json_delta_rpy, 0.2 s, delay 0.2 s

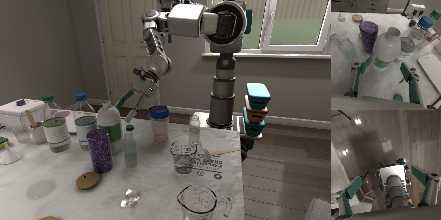R 418 26 361, 0 0 -100, 0 -100 0, 144. L 410 697 145, 46 60 -66, 84 -54 10, 93. Camera 12 1348 473, 28 -88 -39, -95 -30 -2

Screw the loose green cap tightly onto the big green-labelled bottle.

{"left": {"position": {"x": 2.6, "y": -20.8, "z": -9.8}, "rotation": {"roll": -4.4, "pitch": 9.2, "yaw": -9.4}, "grip": 0.55}}
